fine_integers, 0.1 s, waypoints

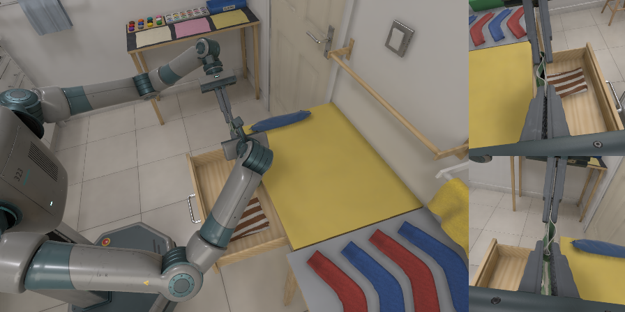R 710 20 1007, 2 86 -52, 100 -1 2, 11. L 710 100 1010, 2 -75 -66, -100 0 -3, 3. Base. Camera 582 -583 1641, 12 63 -77, 95 -29 -9
71029,2023,100669,-16038,-16026,-9265,1098,71048,9983,100951,17159,-17412,8002,281,0,0,0

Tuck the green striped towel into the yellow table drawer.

67830,2070,99595,-16162,-16031,-9015,577,67835,10008,99856,17106,-17217,7841,0,17,0,0
